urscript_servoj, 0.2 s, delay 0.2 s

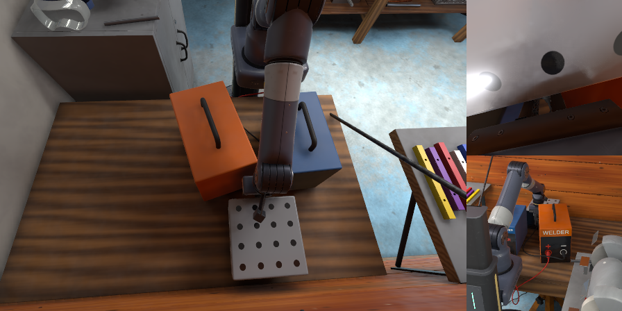R joints 10 60 63 -1 64 -7, 591 -93 79, -13 0 -99, -4 -100 0, 20. Torso joints 402. Base. Camera 752 -207 732, -40 7 -91, 11 99 3
servoj([0.1662, 1.0536, 1.0929, -0.0207, 1.1228, -0.1138])
rq_move(208)
set_torso([0.402])
set_base([0.000, 0.000, 0.0000])

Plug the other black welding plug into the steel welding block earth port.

servoj([0.1624, 1.0867, 1.0217, -0.0203, 1.1611, -0.1116])
rq_move(254)
set_base([0.000, 0.000, -0.0003])
